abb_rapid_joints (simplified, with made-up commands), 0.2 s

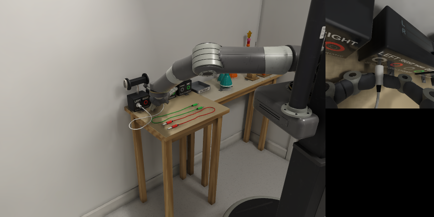R joints -81 81 -50 79 -12 25 128, 673 414 35, 75 -22 -62, 26 -76 59, 6, tips 0 -17 156, 30 116 164, 0 12 158, -30 118 163. Torso joints 790. Camera -629 768 703, 85 -24 -47, -29 -96 -4
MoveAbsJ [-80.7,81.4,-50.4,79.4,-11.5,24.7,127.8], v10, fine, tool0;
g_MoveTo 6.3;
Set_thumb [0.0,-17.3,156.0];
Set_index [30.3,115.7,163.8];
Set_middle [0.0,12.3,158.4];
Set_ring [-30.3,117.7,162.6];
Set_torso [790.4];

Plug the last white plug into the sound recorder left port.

MoveAbsJ [-80.0,81.7,-50.3,78.2,-11.6,25.1,127.4], v30, fine, tool0;
g_MoveTo 0.0;
Set_thumb [0.0,3.7,143.6];
Set_index [30.3,107.7,168.8];
Set_middle [0.0,-18.9,135.8];
Set_ring [-30.3,109.7,168.7];
